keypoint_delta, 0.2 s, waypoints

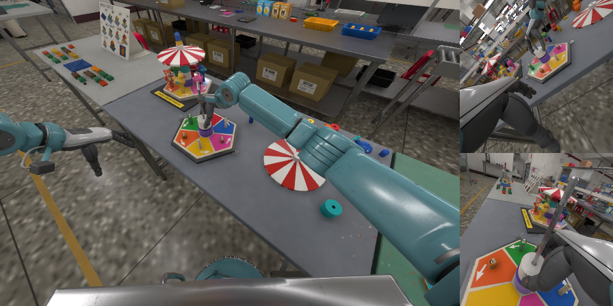R -101 399 473, -39 92 -11, -26 0 96, 44, tips 14 14 124, 20 72 125, 4 72 125. L -342 375 270, 0 100 0, -47 0 -88, 96, tips 15 12 123, 21 -106 124, 4 -106 125. Base. Camera 485, 0 79 61, 100 0 0

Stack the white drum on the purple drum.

R500504500496500514504500486t501516498i500490498m501494498 L500500500 B500500500
